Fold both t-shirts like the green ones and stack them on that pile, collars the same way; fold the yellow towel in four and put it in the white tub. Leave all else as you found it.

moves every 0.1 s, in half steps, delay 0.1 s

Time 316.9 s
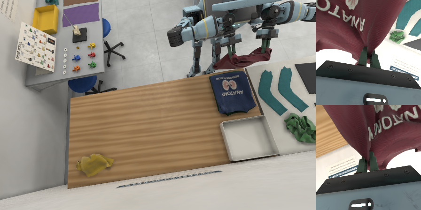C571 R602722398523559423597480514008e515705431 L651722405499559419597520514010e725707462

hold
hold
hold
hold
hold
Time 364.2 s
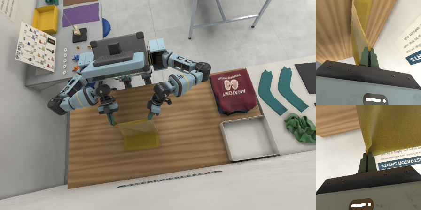C571 R412743303512558420599500515003e331722330 L470742312459577451513452413004e553723378

R491544545514500504500e495484505 L495544546516500502500
R495532530510502504500 L497532532512500500500
R498516514506502501500 L500516516
hold
R498500500
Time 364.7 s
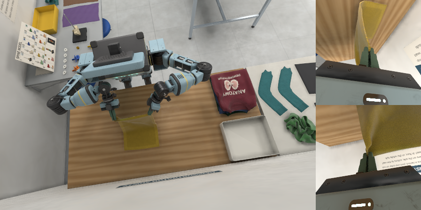C571 R411751312511566425599500515003e331720331 L468751321458581459514461409004e556726380

hold
hold
hold
hold
hold
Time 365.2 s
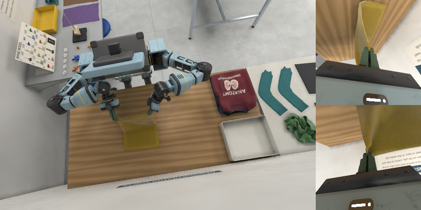C571 R411751312512566425599500515003e331720331 L468751321458581459514461409004e556726381

hold
hold
hold
hold
hold
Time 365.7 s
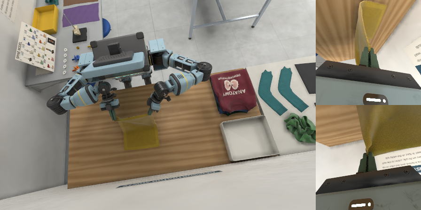C571 R411751312512566425599500515003e331720331 L468751321458581459514461409004e556726380

hold
hold
R500516510502500502500 L500516510502500500500
R501534518506500503500e507498497 L499534520506500501500e507506509
R504552515508500501500e506496499 L501552516508500501500
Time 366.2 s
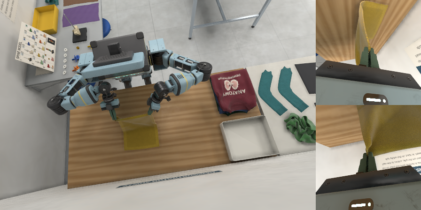C571 R411754314511567426599500515003e331721330 L468754322458581459514462409004e556727381

R505562505508500501500e505510495 L503562505508500499500
R506566485510500502500 L504568485510500500500
R510562465510500502500 L508562465510500502500
R510550449508502501500 L512550449508500501500
R511540441508502501500 L513538443508500501500
